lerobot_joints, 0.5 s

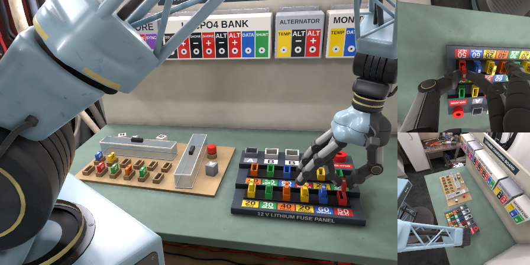R joints 38 45 32 103 -24 44 -116, 683 -135 86, -7 11 -99, -51 85 13, 1, tips 0 -13 174, 30 99 175, 0 12 177, -30 94 176. Torso joints 495. Camera -12 -388 527, 63 66 -41, 70 -71 -6
{"j1.pos": 37.8, "j2.pos": 44.9, "j3.pos": 31.6, "j4.pos": 103.5, "j5.pos": -23.7, "j6.pos": 44.4, "j7.pos": -116.2, "grip.pos": 1, "thumb_x.pos": 0.0, "thumb_y.pos": -12.8, "thumb_z.pos": 174.1, "index_x.pos": 30.3, "index_y.pos": 98.6, "index_z.pos": 175.3, "middle_x.pos": 0.0, "middle_y.pos": 11.8, "middle_z.pos": 176.8, "ring_x.pos": -30.3, "ring_y.pos": 94.5, "ring_z.pos": 176.1, "t1.pos": 495.4}

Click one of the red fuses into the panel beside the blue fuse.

{"j1.pos": 36.9, "j2.pos": 47.0, "j3.pos": 30.3, "j4.pos": 103.4, "j5.pos": -24.9, "j6.pos": 42.3, "j7.pos": -115.6, "grip.pos": 0, "thumb_x.pos": 0.0, "thumb_y.pos": 19.6, "thumb_z.pos": 154.7, "index_x.pos": 30.3, "index_y.pos": 98.5, "index_z.pos": 175.3, "middle_x.pos": 0.0, "middle_y.pos": -39.1, "middle_z.pos": 138.8, "ring_x.pos": -30.3, "ring_y.pos": 94.4, "ring_z.pos": 176.1, "t1.pos": 495.3}
